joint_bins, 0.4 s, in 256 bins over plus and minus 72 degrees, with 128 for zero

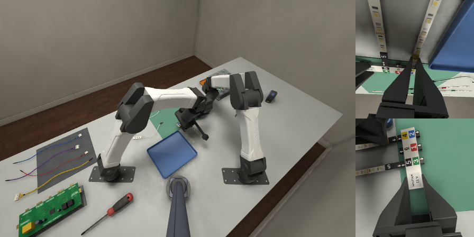R joints 16 46 81 70 53 63, 380 -72 15, -38 52 -76, 80 60 0, 25. L joints 58 38 77 72 111 95, 290 -31 17, 25 29 -92, -59 80 9, 9. Camera -87 1 634, 59 1 -81, 2 -100 0

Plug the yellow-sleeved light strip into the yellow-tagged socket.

128 128 128 128 128 128 51 127 128 129 127 128 128 0
